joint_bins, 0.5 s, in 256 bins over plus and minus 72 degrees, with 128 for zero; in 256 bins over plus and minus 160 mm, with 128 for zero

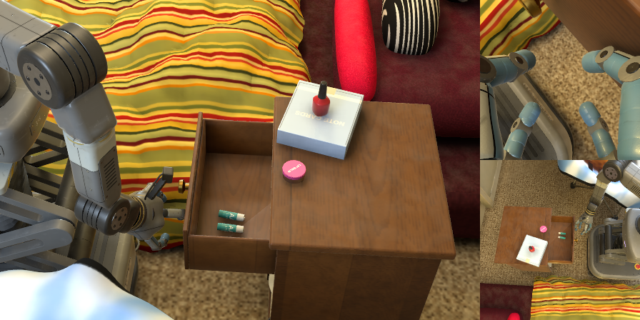R joints 37 74 106 82 40 -31, 335 -54 46, 30 57 -77, 14 -82 -55, 55, tips 0 -34 123, 32 0 123, 0 34 123, -35 0 123. Torso joints 47. Camera 499 -915 1126, -2 69 -73, 100 5 2

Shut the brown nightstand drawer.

115 130 114 148 127 145 114 128 128 128 130 128 128 128 128 128 128 128 128 128
